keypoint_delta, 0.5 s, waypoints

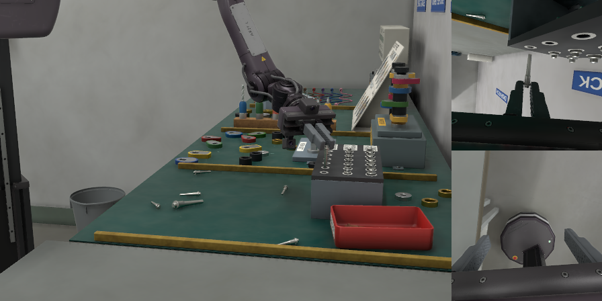R -489 307 808, 0 100 0, -99 0 -13, 110. L 195 255 1136, 28 31 -91, 96 1 29, 10. Base. Camera 1311, 0 23 97, 100 1 0

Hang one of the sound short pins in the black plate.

R500500500 L498518503492500497510501502 B500500500
